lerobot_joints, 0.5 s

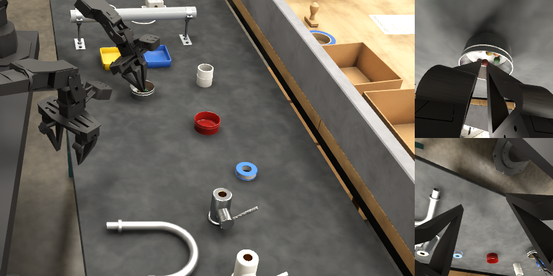R joints 44 0 104 0 75 -1, 314 -226 132, 1 1 -100, -70 71 0, 66. L joints 32 21 101 0 28 0, 498 192 30, 42 -27 -87, 53 85 -1, 8. Camera 384 -1267 977, 17 78 -61, 99 -14 9
{"right_j1.pos": 43.7, "right_j2.pos": 0.0, "right_j3.pos": 104.4, "right_j4.pos": 0.2, "right_j5.pos": 75.0, "right_j6.pos": -0.8, "right_grip.pos": 100, "left_j1.pos": 32.3, "left_j2.pos": 21.3, "left_j3.pos": 101.2, "left_j4.pos": 0.2, "left_j5.pos": 27.8, "left_j6.pos": 0.4, "left_grip.pos": 12}

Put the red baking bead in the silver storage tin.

{"right_j1.pos": 43.7, "right_j2.pos": 0.0, "right_j3.pos": 104.4, "right_j4.pos": 0.2, "right_j5.pos": 75.0, "right_j6.pos": -0.8, "right_grip.pos": 100, "left_j1.pos": 32.4, "left_j2.pos": 21.4, "left_j3.pos": 101.2, "left_j4.pos": 0.0, "left_j5.pos": 27.8, "left_j6.pos": 0.6, "left_grip.pos": 35}
